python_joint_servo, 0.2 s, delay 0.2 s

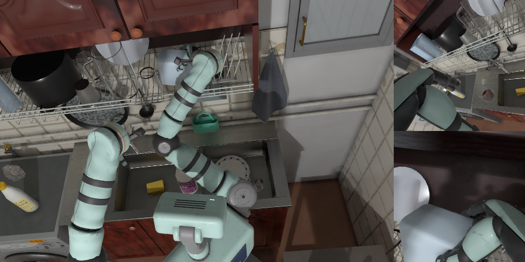R joints 126 10 68 92 -26 -125 39, 417 -411 1672, 63 24 -74, 54 -82 19, 62, tips 13 4 105, 17 79 106, 3 78 105. L joints 164 37 -94 58 -103 132 -172, 281 -8 1706, 0 0 -100, -100 0 0, 81, tips 13 10 103, 18 -89 104, 3 -89 105. Torso joints 460. Camera -302 108 2485, 47 -33 -82, -72 -68 -14
right.servo_j([2.194, 0.174, 1.180, 1.603, -0.458, -2.189, 0.682])
right.gripper.move(0.062)
right.move_thumb(0.013, 0.004, 0.105)
right.move_index(0.017, 0.079, 0.106)
right.move_middle(0.003, 0.078, 0.105)
left.servo_j([2.861, 0.649, -1.643, 1.009, -1.795, 2.309, -3.009])
left.gripper.move(0.081)
left.move_thumb(0.013, 0.010, 0.103)
left.move_index(0.018, -0.089, 0.104)
left.move_middle(0.003, -0.089, 0.105)
torso.move(0.460)

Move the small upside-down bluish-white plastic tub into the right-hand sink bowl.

right.servo_j([2.219, 0.183, 1.157, 1.575, -0.456, -2.175, 0.681])
right.gripper.move(0.047)
right.move_thumb(0.014, 0.028, 0.102)
right.move_index(0.017, 0.069, 0.107)
right.move_middle(0.003, 0.068, 0.104)
left.servo_j([2.859, 0.648, -1.643, 1.007, -1.795, 2.307, -3.009])
